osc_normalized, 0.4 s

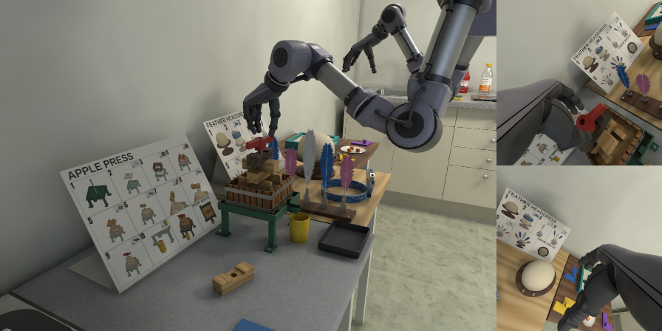R 459 -307 1209, 0 0 -100, 100 0 0, 96, tips 15 -12 123, 26 105 124, 5 106 125, -16 106 122, -40 102 103. L 463 317 1085, -1 0 -100, -98 18 0, 41, tips 15 -19 124, 23 -75 125, 5 -75 125, -11 -40 66, -27 -38 60. Base. Camera -114 1117 1314, 59 -74 -32, -79 -62 -1

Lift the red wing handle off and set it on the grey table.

[0.000, 0.000, 0.000, 0.000, 0.000, 0.000, -1.00, 0.000, 0.000, 0.000, 0.000, 0.000, 0.000, 0.000, 0.000, 0.000, 0.000, 0.000, 0.000, 0.000, 0.000, 0.000, 0.052, 0.040, -0.004, 0.000, 0.000, 0.000, 0.11, 0.000, 0.000, 0.000, 0.000, 0.000, 0.000, 0.000, 0.000, 0.000, 0.000, 0.000, 0.000, 0.000, 0.000, 0.000, 0.000, 0.000, 0.000]
